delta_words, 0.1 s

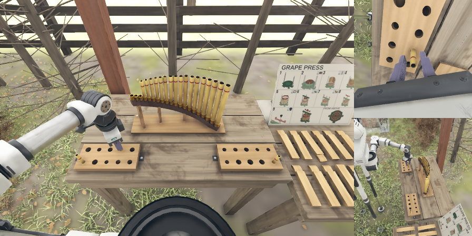R -235 560 355, 0 100 1, -51 -1 86, 31. Base. Head 0 49. Camera 631, 0 75 66, 100 0 0

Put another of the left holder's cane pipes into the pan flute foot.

R right 0 tipaway 0 close 31
